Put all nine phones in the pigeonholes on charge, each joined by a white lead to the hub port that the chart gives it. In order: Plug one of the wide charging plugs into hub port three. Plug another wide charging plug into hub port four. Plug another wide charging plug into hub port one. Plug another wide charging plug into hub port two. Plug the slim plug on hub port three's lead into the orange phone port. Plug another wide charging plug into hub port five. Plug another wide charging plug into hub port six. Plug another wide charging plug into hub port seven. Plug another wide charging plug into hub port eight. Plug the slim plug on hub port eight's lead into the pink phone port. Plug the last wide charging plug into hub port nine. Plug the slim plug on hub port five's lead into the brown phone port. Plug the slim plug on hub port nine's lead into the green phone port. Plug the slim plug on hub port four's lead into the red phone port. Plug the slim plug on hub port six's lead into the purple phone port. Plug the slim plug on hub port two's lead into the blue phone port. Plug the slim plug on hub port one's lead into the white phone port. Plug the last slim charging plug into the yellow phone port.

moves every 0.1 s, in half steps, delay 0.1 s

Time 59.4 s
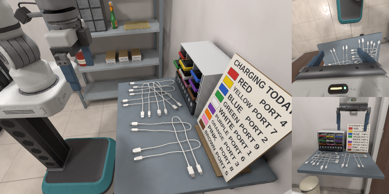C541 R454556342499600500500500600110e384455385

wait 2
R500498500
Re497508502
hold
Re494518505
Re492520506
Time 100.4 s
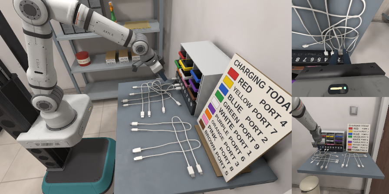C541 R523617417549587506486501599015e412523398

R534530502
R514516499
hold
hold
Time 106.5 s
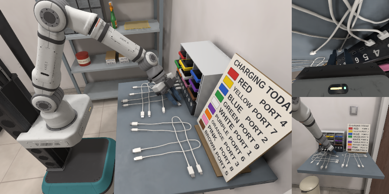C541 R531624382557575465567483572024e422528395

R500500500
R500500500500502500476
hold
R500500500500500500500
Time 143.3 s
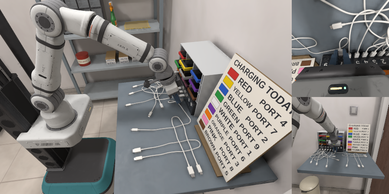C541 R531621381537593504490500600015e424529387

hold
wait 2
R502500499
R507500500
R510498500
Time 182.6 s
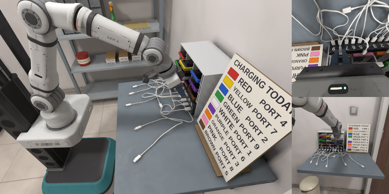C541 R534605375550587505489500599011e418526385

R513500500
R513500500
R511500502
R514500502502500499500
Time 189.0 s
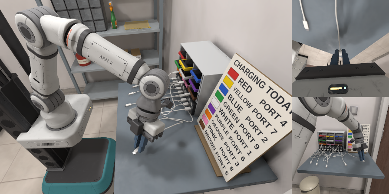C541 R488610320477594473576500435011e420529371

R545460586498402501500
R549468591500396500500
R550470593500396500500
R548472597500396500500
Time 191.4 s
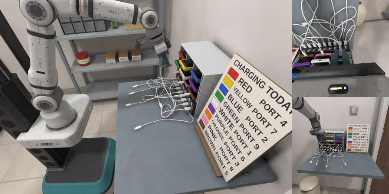C541 R521594417536593504490499599011e411523398

hold
hold
R503500500
R508500501
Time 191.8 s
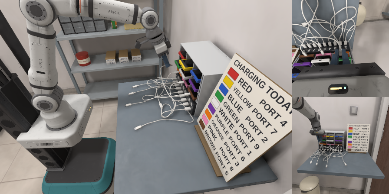C541 R521594417536593504490499599011e411523398

R511500502
R512498503
R511498502
R511500502
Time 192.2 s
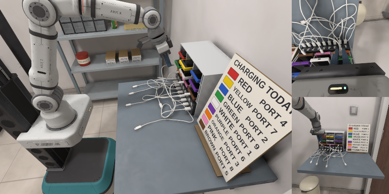C541 R524594417536593504490499599011e413524398

R513500500
R514498502
R511498502
R511500502
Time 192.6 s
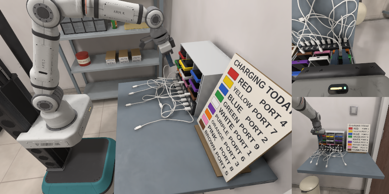C541 R526594417535593504490499599011e416525399

R511498502
R513500500
R513498500
R511498502
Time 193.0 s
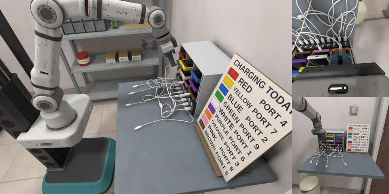C541 R529594418535593504490499599011e418526399

R512500503
R511500502
R513498500
R513498500
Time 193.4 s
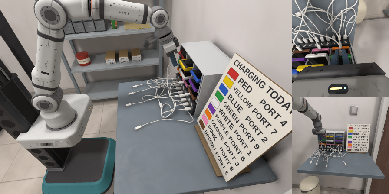C541 R531594418535594504490500599011e420527399

R516498501
R518500501
R520500503
R522500503499500496500
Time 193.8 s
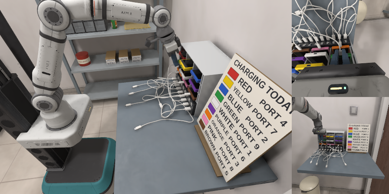C541 R532594418534594504490499599011e422528400

R503502500500500500500
R503500500500500497500
hold
R503500500500500497500
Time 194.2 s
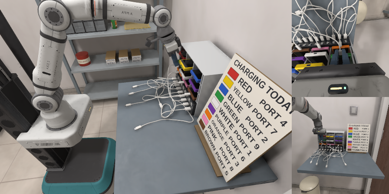C541 R532594418534594504490500599011e422528400

hold
hold
R500500500500500500500
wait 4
R500500500500500500510
R500500500500500500508
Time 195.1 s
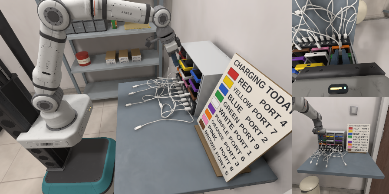C541 R532594418534594504490500599011e422528400

hold
hold
R494492499
R486480498500500497500
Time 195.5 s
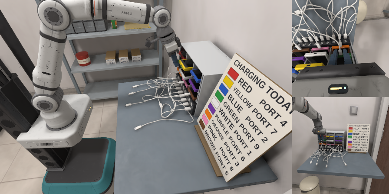C541 R532594418534594504490500599019e421528399

R471474485500514497500
R455478461500538500500
R449500436501566504500
R454526417502588506500
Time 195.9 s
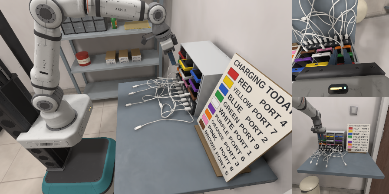C541 R526590413535594498507500600019e414524398

R461544406502602506500
R463550405503608508500
R460550405505608506500
R459550406505608504500
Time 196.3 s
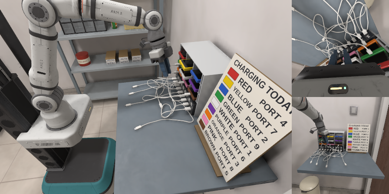C541 R517599394522595479570500571019e415524395

R464560419504592502500
R475580447502562503500
R487584472501534502500
R496566491
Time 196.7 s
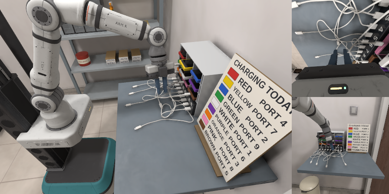C541 R511613380506596473597501523019e421527393

R499536498
hold
R500504500
hold
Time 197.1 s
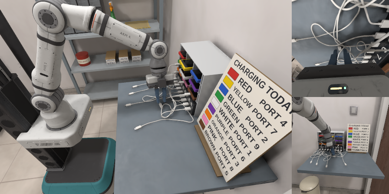C541 R511620379505596473598500520019e422528393

hold
R497506502500496500500
R494512502500492500500
R492516506500492500500
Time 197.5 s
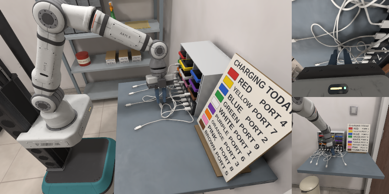C541 R510621379506596473598500522019e422528393

R493516510500494500500
R494514515
R495510516
R498510511
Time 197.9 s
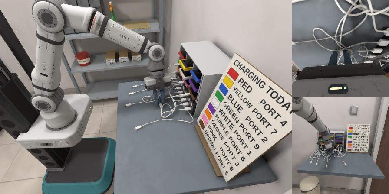C541 R509624382507596473597500525019e422527394

R498512504
R501510494
R502506489
R504504485
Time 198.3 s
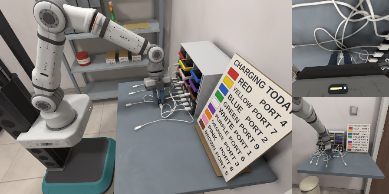C541 R509625382507596473597500525019e422528393

R504504482
hold
R502502493
hold
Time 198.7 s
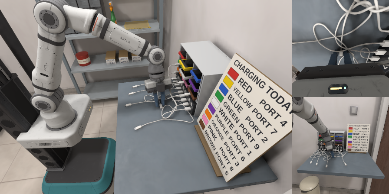C541 R509626380507596473597500525019e423528393

hold
R500502497500500500481
hold
hold
hold
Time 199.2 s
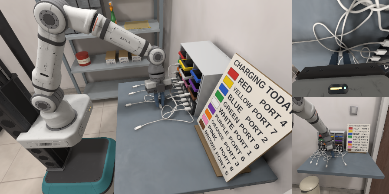C541 R509626379506596473597500525011e423528392

hold
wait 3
R494486499499498498500
R487468500499496498500
R472436499500494500500
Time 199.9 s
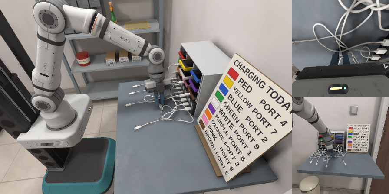C541 R508623379507596473597500526011e421527392

R462416503500488500500
R461402522500468500500
R469402546500446500500
R478406567501426502500
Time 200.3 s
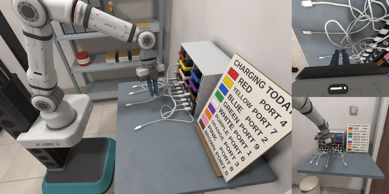C541 R501603385515596476586500552011e406521393

R489412578498412501500
R509420588498406501500
R533430590500406500500
R562448586501414502500
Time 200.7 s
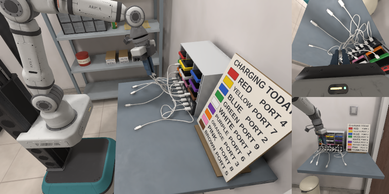C541 R503589400525596487544501590011e398518395

R580462580500422500500
R592476571500432500500
R589484558500444500500
R572494536502464499500
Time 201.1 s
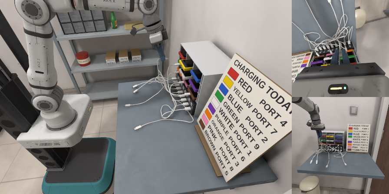C541 R520583415527596500497500600011e413523398

R549504518502484499500
R524504505
hold
hold
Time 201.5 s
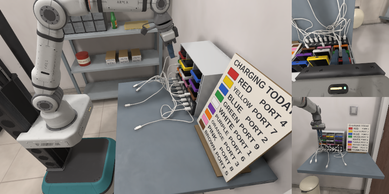C541 R527583418527596503490500599011e419527399

hold
hold
hold
hold
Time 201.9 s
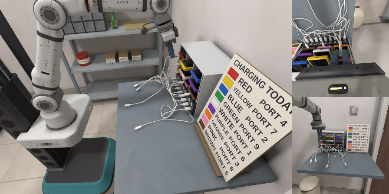C541 R526583417527596503490500599011e419526399

hold
hold
R503500500
R507500500
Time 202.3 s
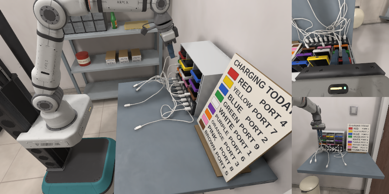C541 R527583417527596503490500599011e419527399

R512500499
R513500500
R513500500
R511500502
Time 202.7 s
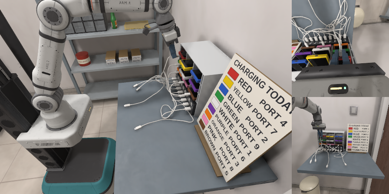C541 R529583417527596503490500599011e422528399

R511500502
R511498502
R513500500
R513498500
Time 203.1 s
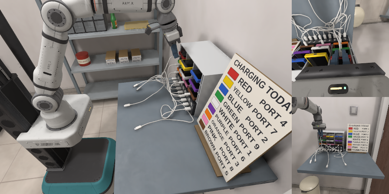C541 R531583418527596503490500599011e424529400

R517500502
R520500503
R520500503
hold
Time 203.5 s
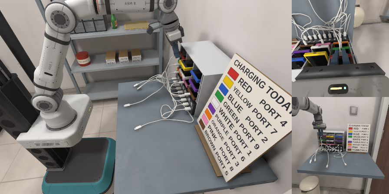C541 R532583418525597503490500599011e427531400

R503502500500500500500
R503502500500500497500
hold
hold
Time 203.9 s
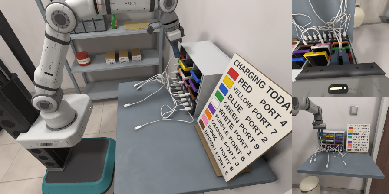C541 R532583418526597503490500599011e426530400

hold
hold
hold
hold
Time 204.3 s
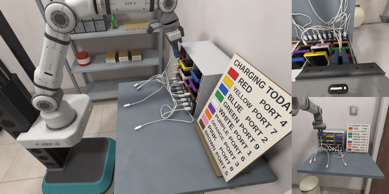C541 R532583418526597503490500599011e426530400

hold
hold
hold
hold
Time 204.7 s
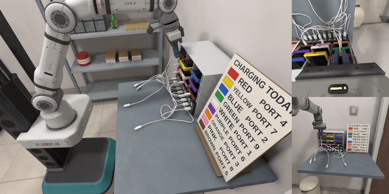C541 R532583418526597503490500599011e426530400

R500500500500500500500
hold
hold
hold
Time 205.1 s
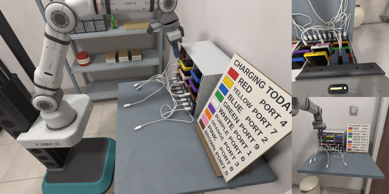C541 R532583418526597503490500599011e426530400

R500500500500500500510
R500500500500500500508
hold
hold
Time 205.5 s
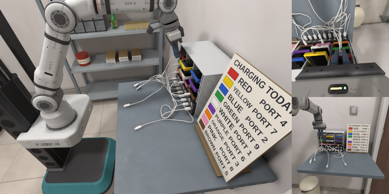C541 R532583418526597503490500599019e426530400

R497496500
R490482500500500497500
R476472495499508496500
R454472482499532496500
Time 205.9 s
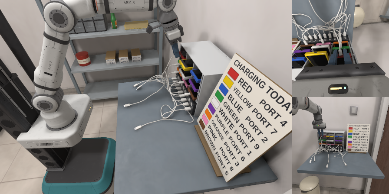C541 R530581417527596502492500600019e423528400

R439486469500560497500
R432510456502584499500
R434528452502600499500
R435538451499606498500
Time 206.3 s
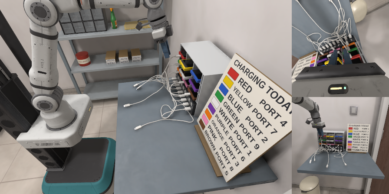C541 R517582409526596488544500590019e411523398

R434538452499608498500
R432540454497608500500
R432540454497606500500
R432538456497606500500
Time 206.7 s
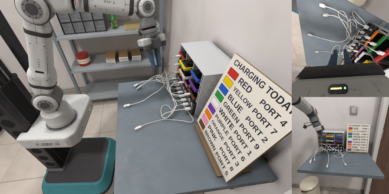C541 R504590400511595471593500536019e407521398

R430538458497608500500
R431538459497608500500
R433540461498606501500
R433538461498606501500
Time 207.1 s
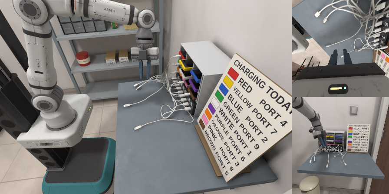C541 R490598391488594469593500462019e408521396

R434538462497606502500
R433538465498608504500
R437544467500600503500
R452560473500582503500
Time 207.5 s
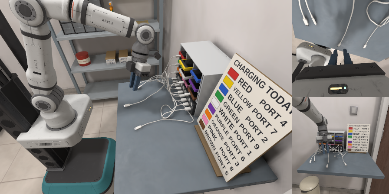C541 R476606384468594485543500410019e407521392

R467572483498558501500
R484566492498530501500
R493544498
R500522500
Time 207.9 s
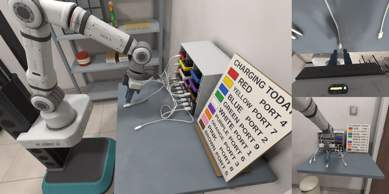C541 R472618381464593494517500401019e410522389

hold
hold
hold
R502500499510500497500
R500504497522500493500
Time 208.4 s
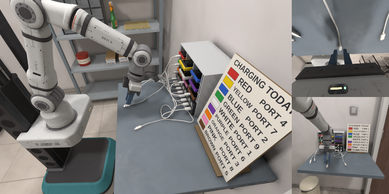C541 R472619382464593494518500402019e410522389

R500506493536500491500
R501510494542502489500
R500516497536502491500
R498520501525502493500
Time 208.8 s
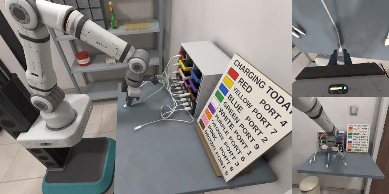C541 R472621381471594518517523404019e409522385

R499518506
R498514504504500499500
R498508504
R498504501500500500481
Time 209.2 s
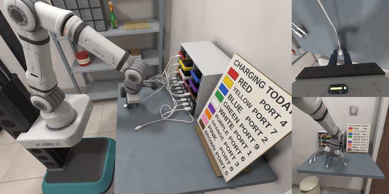C541 R472625382473593525517531406019e410523383

R500500500
hold
hold
hold
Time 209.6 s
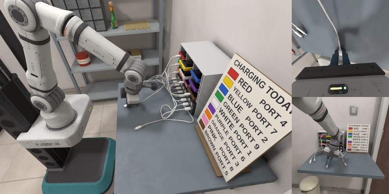C541 R472625382473593525517531406011e410523384

hold
R503486498496490501500
R509468496491474502500
R517446492484450502500
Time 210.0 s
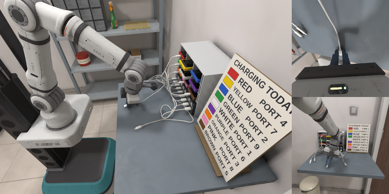C541 R472623381471593522522529407011e410522384

R526436488480432500500
R538440487483416498500
R546452485489406498500
R552460483492402499500
